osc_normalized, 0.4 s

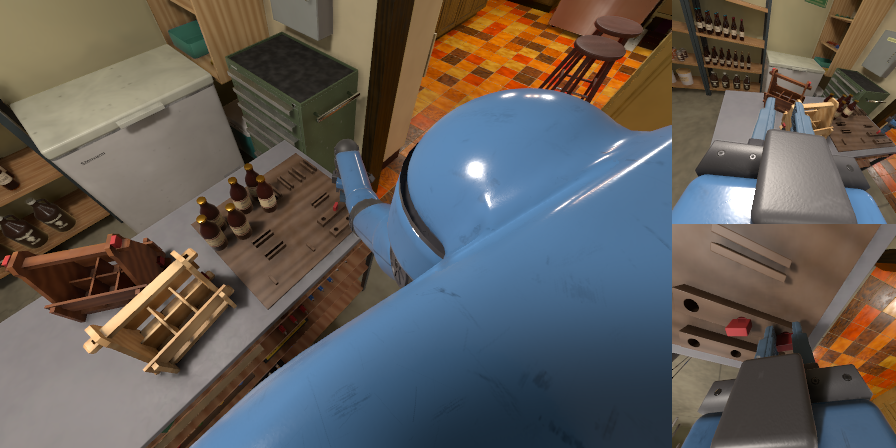R 510 -546 47, 0 0 -100, 54 -84 0, 24. L 270 403 445, 96 -24 -13, -24 -97 5, 26. Base. Camera 78 -50 878, 37 -39 -84, -72 -69 0

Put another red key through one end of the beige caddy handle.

[0.001, 0.000, 0.156, 0.000, 0.000, 0.000, 1.00, 0.000, 0.000, 0.000, 0.000, 0.000, 0.000, 0.44, 0.000, 0.000, 0.000]
